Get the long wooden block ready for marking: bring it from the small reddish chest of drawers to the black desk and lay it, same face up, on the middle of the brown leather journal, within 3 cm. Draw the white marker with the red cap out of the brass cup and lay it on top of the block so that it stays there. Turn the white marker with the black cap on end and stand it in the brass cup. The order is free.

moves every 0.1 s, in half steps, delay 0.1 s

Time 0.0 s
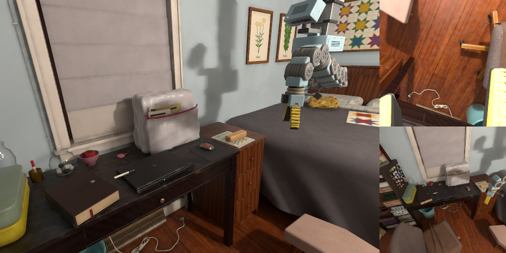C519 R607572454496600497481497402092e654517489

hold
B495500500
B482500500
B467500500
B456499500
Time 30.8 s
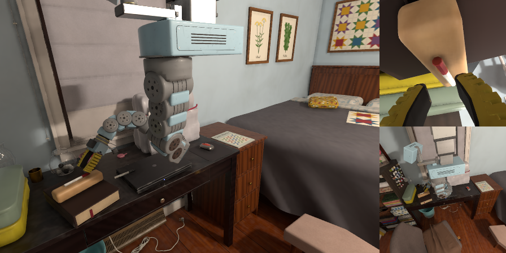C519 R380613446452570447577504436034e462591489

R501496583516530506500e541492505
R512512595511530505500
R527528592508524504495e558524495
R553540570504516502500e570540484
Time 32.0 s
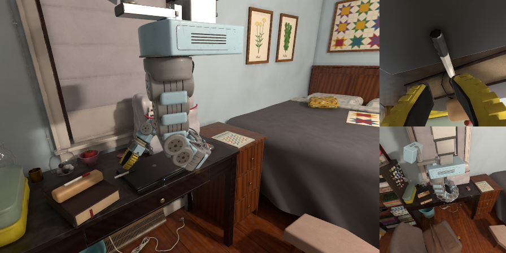C519 R414630477444572459562503422026e500601483

R524516510
R511510505
hold
hold
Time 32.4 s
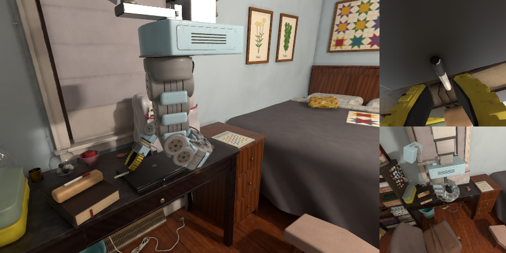C519 R419633479447573456564500423026e503600483

R500500500
hold
R501504502
R501508502500502500500
R500510500
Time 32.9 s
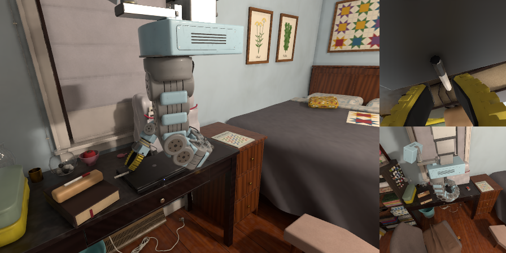C519 R419633479447573456564500423026e503600483

R500510500500502500500
R501510502
R501510502
R500510500
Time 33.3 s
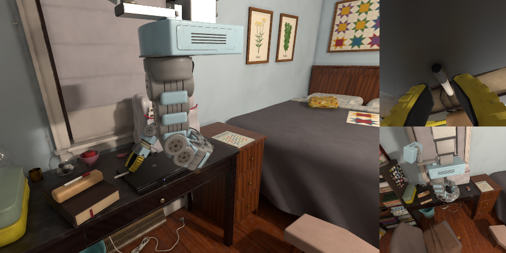C519 R419635479447573457563500422026e503601482

R500508500
R500508500
R498510501
R498510501
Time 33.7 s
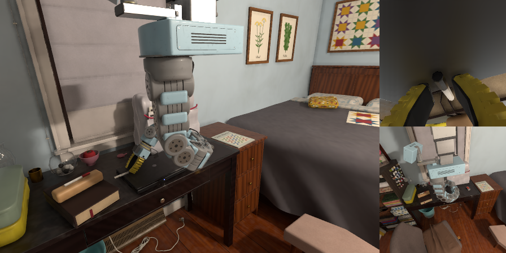C519 R419638479447573457563500422026e503602482

R500500500
hold
hold
hold
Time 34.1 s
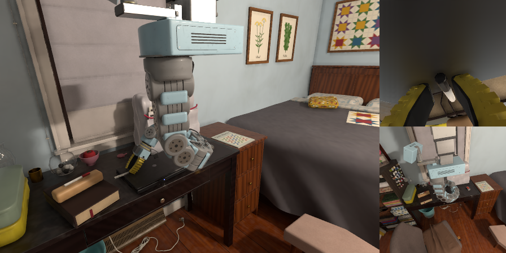C519 R419638479447573457563500422026e503602482

hold
hold
R498502501
R498504501500500500490
R498504501500500500490
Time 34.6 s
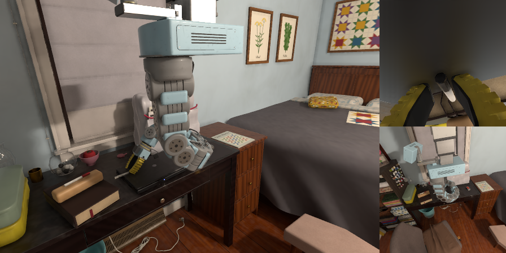C519 R419638479447573457563500422026e503603482

R500506500500500500490
R502504499500500500482
hold
hold
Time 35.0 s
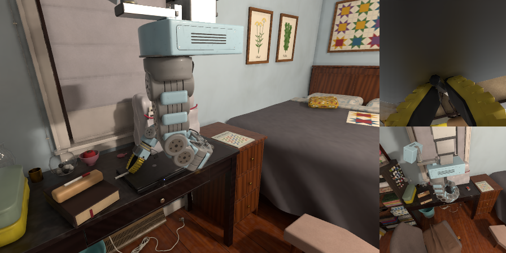C519 R419638479447573457563500422008e503603482

hold
hold
R497488500502500499500
R494474502504500502500
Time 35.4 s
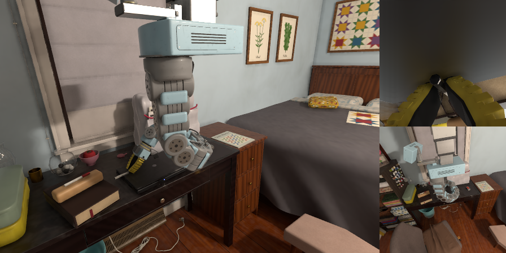C519 R419638479447573457563500422007e503603482

R483470510510500507500
R471476518518498512500
R460482526525498514500
R455490533529496516500
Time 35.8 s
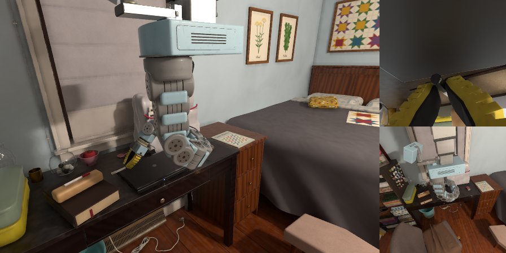C519 R414632482443574464564512424007e502599483

R451494538532494517500
R449496539534492517500e474506501
R448500540535492514500e467516499
R446502541534492513500
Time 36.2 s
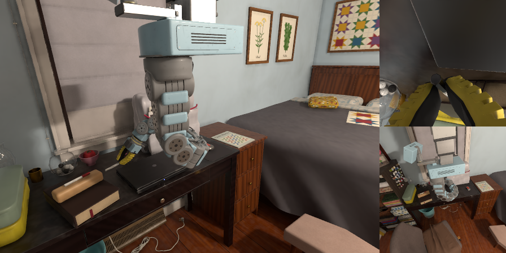C519 R401630491436574480565540436007e494599485

R443504541534488513500
R444506538534488510500
R441506535536488509500
R439504529536486506500
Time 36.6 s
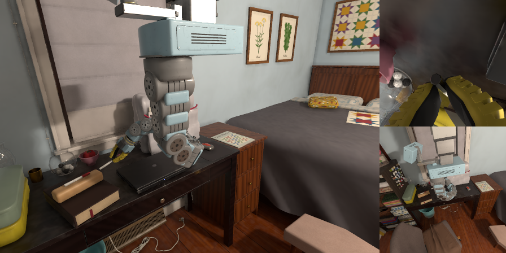C519 R388631500431572491567559455007e485600488

R439502522535486504500e448508500
R438496517533484505500e446514497
R438492510533482505500e450502499
R440488506534484503500e454486501
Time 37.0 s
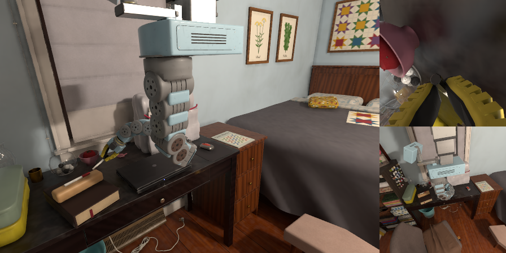C519 R376630503429571499569569477007e476601488

R442482498534482503500e454484501
R440476492534480503500e453484499
R441474486533480501500e449486497
R443472479532480499500e446496490
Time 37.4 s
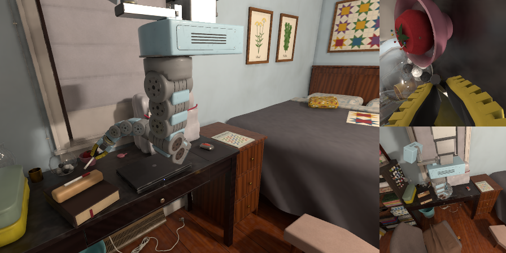C519 R362626502428569506569572506007e465598488

R444472474532480499500e446494487
R445472468530480498500
R450472465529480496500
R452472461529480496500
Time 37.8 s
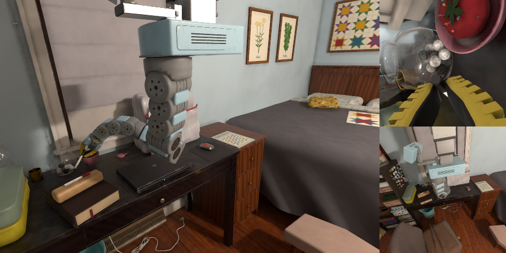C519 R350620496427568511567567533007e453595486

R451474456530480493500e442488478
R451474456531480492500e436492472
R449476456531482492500
R449480456530482491500
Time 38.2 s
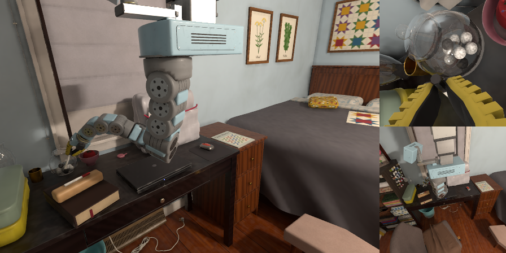C519 R337613486429568516562551560007e437591480

R444484456529484489500
R440486462531486488500e422490450
R434488466533486488500
R432492470532488487500
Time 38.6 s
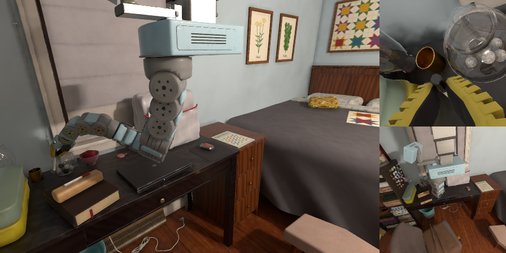C519 R326611478432569522557532575007e425588473

R435492475531492488500
R443494482527496490500
R452494488523498491500
R460494492520498493500
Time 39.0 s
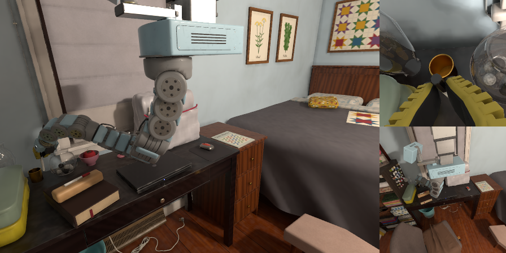C519 R310609472436570533553508584007e405584456

R473498497515500494500
R482500498511500495500
R490500500508500497500
hold
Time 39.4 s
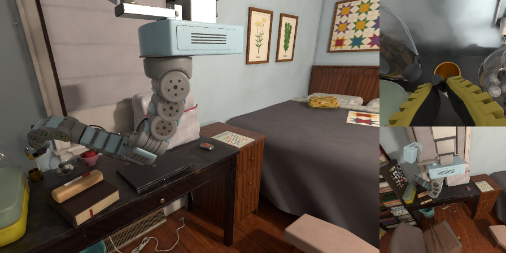C519 R306609471439569538552499585007e400582450

hold
Re497510500
hold
hold
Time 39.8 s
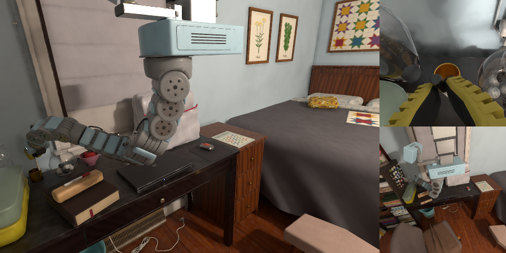C519 R306609472439569539553498585007e400583449

R487502512497500502500
R468502523494500502500
R452502529494500505500
R449510532494502505500
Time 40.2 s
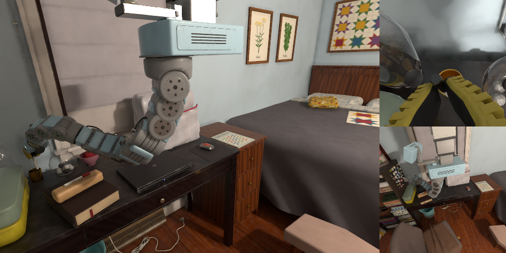C519 R301609475438569537552502585007e396582448

R466530522495500504500
R484548509
R498554504
R500550500
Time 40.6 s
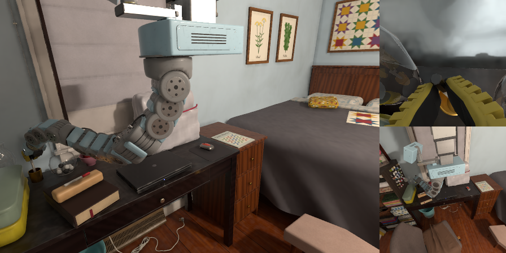C519 R294617479437569535552505585007e390582445

R502546499
R500538497
R502530499
R500520500
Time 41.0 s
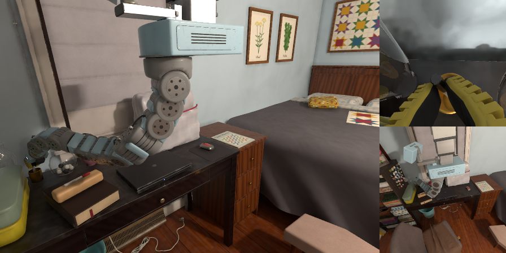C519 R294627479437569535552505585007e391588444

R498510501
R501508502500502500527
R503508500
hold
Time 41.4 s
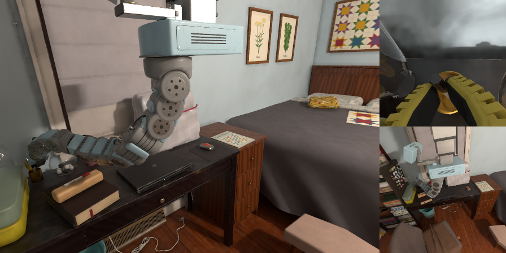C519 R294629479437569535553505585026e391589443

hold
hold
hold
R511492495
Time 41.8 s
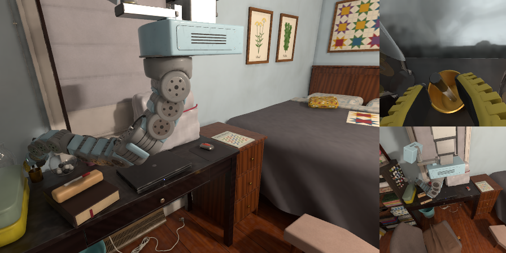C519 R294628479437569535553505585034e391589443

R525480487
R535468480
R540458474
R544442468
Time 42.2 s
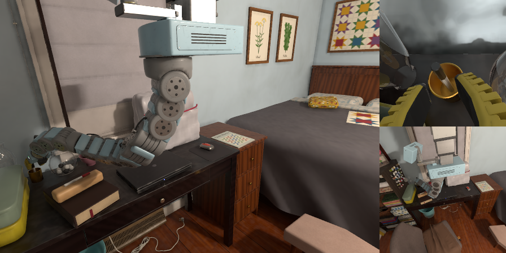C519 R300622475436568536553505585034e396590447

R545436470
R536434474
R527438483498498497540
R519446486
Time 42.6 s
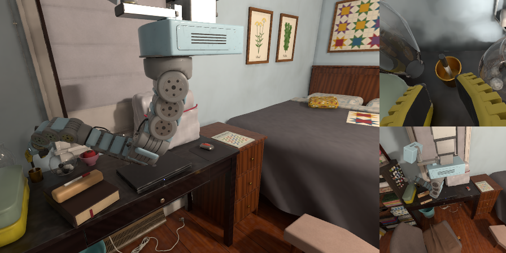C519 R309608469436568536553505585034e404585453

R515460489499500498500
R508478494
hold
hold
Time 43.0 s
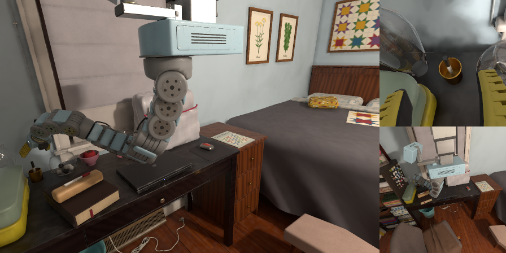C519 R312601468437569535553505585074e404581455

hold
hold
hold
hold
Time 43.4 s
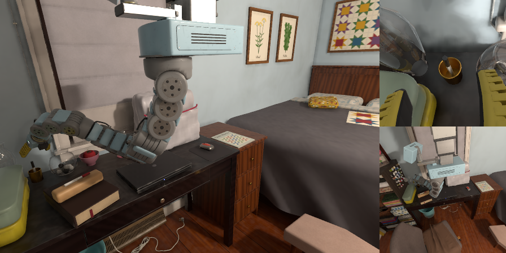C519 R312601468437569535553505585074e404580455

hold
hold
hold
hold
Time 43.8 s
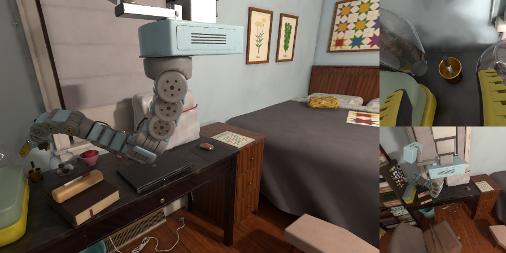C519 R312601468437569535553505585074e404580455

done
